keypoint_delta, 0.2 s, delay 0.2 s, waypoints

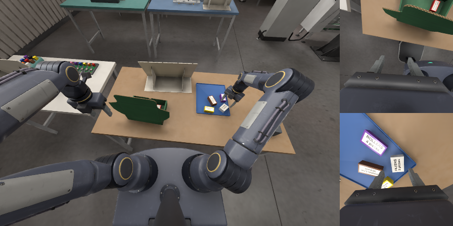R 422 688 482, -8 99 -7, 66 0 -75, 68. L -309 444 251, 0 100 0, 100 0 -1, 65. Base. Head 0 60. Camera 775, 0 87 50, 100 0 0

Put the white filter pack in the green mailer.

R500500500500499499501499500 L500500500 B500501500
